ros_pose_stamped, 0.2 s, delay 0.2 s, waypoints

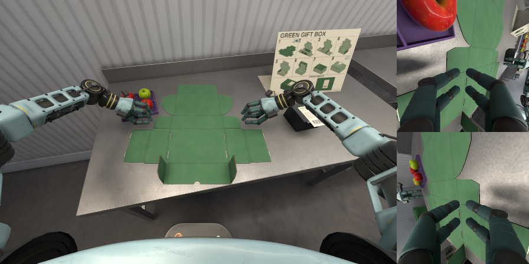R 568 -209 65, 8 73 -68, -8 -67 -74, 10, tips 19 -13 131, 19 13 131, -19 13 131, -19 -13 131. L 567 222 65, 8 -73 -68, 8 -68 73, 9, tips 19 13 131, 19 -13 131, -19 -13 131, -19 13 131. Base. Head 0 54. Camera 128 0 563, 58 0 -81, 0 -100 0
right_pose: {position: {x: 0.5683, y: -0.2091, z: 0.0651}, orientation: {x: -0.914, y: 0.052, z: -0.019, w: 0.401}}
right_gripper: {position: 0.0099}
right_thumb: {thumb_x: 0.0186, thumb_y: -0.0132, thumb_z: 0.1313}
right_index: {index_x: 0.0186, index_y: 0.0130, index_z: 0.1309}
right_middle: {middle_x: -0.0186, middle_y: 0.0132, middle_z: 0.1308}
right_ring: {ring_x: -0.0186, ring_y: -0.0129, ring_z: 0.1308}
left_pose: {position: {x: 0.5666, y: 0.2220, z: 0.0652}, orientation: {x: 0.915, y: 0.053, z: 0.018, w: 0.399}}
left_gripper: {position: 0.0094}
left_thumb: {thumb_x: 0.0186, thumb_y: 0.0130, thumb_z: 0.1312}
left_index: {index_x: 0.0186, index_y: -0.0126, index_z: 0.1308}
left_middle: {middle_x: -0.0186, middle_y: -0.0129, middle_z: 0.1306}
left_ring: {ring_x: -0.0186, ring_y: 0.0125, ring_z: 0.1307}
base: {forward: 0.0000, left: 0.0000, turn_left: 0.000}
head: {pan: 0.002, tilt: 0.943}

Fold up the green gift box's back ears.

right_pose: {position: {x: 0.5882, y: -0.2191, z: 0.0540}, orientation: {x: -0.915, y: 0.063, z: -0.025, w: 0.399}}
right_gripper: {position: 0.0105}
right_thumb: {thumb_x: 0.0186, thumb_y: -0.0139, thumb_z: 0.1312}
right_index: {index_x: 0.0186, index_y: 0.0138, index_z: 0.1312}
right_middle: {middle_x: -0.0186, middle_y: 0.0133, middle_z: 0.1309}
right_ring: {ring_x: -0.0186, ring_y: -0.0131, ring_z: 0.1312}
left_pose: {position: {x: 0.5870, y: 0.2311, z: 0.0539}, orientation: {x: 0.915, y: 0.061, z: 0.027, w: 0.399}}
left_gripper: {position: 0.0097}
left_thumb: {thumb_x: 0.0186, thumb_y: 0.0144, thumb_z: 0.1310}
left_index: {index_x: 0.0186, index_y: -0.0143, index_z: 0.1311}
left_middle: {middle_x: -0.0186, middle_y: -0.0135, middle_z: 0.1311}
left_ring: {ring_x: -0.0186, ring_y: 0.0142, ring_z: 0.1310}
base: {forward: 0.0000, left: -0.0003, turn_left: 0.000}
